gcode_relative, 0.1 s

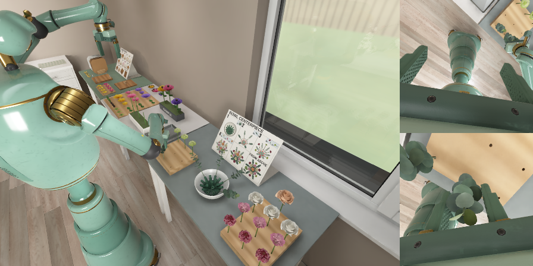R 427 -215 991, 11 7 -99, 30 -95 -3, 43. L 486 69 1493, 0 0 -100, 0 -100 0, 110. Base. Camera -317 -873 1816, 70 37 -61, 44 -90 -3

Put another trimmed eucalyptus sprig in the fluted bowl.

T1 G91 G1 X0.2 Y0.0 Z8.6 A0.0 B0.0 C0.0 S33.8
